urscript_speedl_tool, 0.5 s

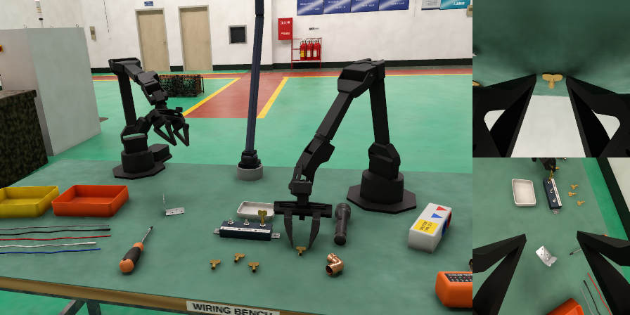R -186 322 1066, 43 76 -49, -40 -32 -86, 66. L 141 526 811, -16 70 -69, 98 0 -22, 38. Camera 1391, -2 33 94, 100 5 0

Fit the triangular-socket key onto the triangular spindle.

speedl(in_tool([0.000, 0.000, 0.000, 0.00, 0.00, 0.00]), a=5) # right
rq_move(0) # right
speedl(in_tool([0.001, -0.005, -0.001, 0.01, 0.00, 0.01]), a=5) # left
rq_move(181) # left
